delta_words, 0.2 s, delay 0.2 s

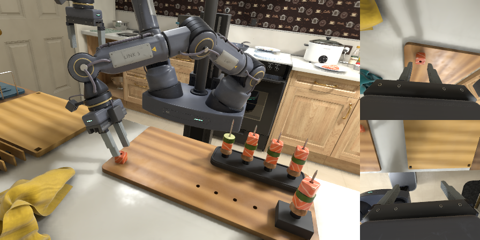R -312 160 801, 0 100 0, -94 0 34, 110. L -131 359 497, 39 91 -13, 32 0 95, 39. Base. Camera 421, 4 46 88, 100 -9 0

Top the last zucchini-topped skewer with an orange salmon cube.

R right 0 tipaway 0 L right 1 down 16 away 1 ccw 1 close 3
